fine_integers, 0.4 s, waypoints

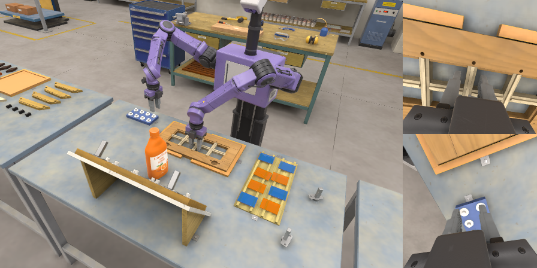R 438 -349 107, 0 0 -100, 100 -1 0, 35. L 484 -32 23, 2 0 -100, 14 -99 0, 34. Base. Camera 1292 537 865, -66 -44 -61, -58 82 4
43794,-34910,10721,-22274,-22149,4,3470,48442,-3211,2303,-31328,-2198,-257,3435,0,0,0

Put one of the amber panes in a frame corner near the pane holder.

43776,-34899,10720,-22274,-22154,51,3470,48034,24,6609,-31384,1575,-140,6635,6,0,-4
